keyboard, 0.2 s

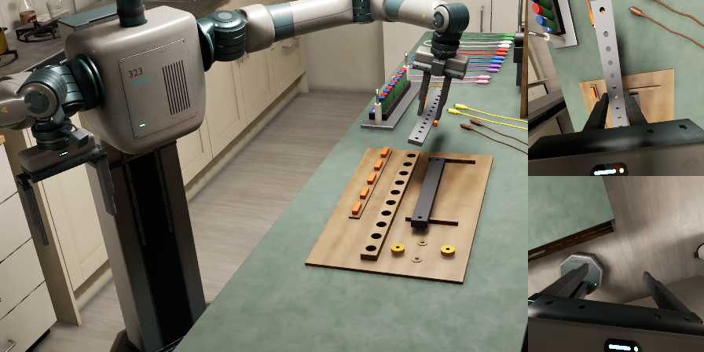R -429 692 1204, 0 100 0, -79 0 -62, 128. L 342 824 1826, -20 98 7, 90 21 -38, 36. Base. Camera 960, -5 47 88, 99 11 0

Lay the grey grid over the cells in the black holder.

L> a6 r8 w47 k1 l2 x35
